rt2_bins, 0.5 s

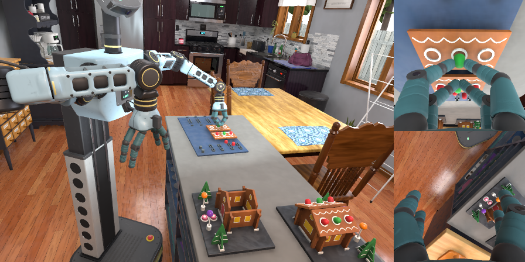R 331 -289 290, 0 0 -100, 36 93 0, 112, tips 19 -66 131, 19 66 131, -19 66 131, -19 -66 131. L 410 530 61, 18 -28 -94, 85 53 0, 10, tips 18 13 131, 19 -13 131, -19 -5 130, -19 6 130. Base. Camera 611 -831 653, -22 87 -43, 96 28 8

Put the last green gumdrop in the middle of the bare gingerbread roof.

0 128 128 128 128 128 128 0 128 128 128 128 128 128 128 128 128 128 128 128 128 128 125 129 128 129 255 128 128 128 128 128 128 128 128 128 128 128 128 128 128 128
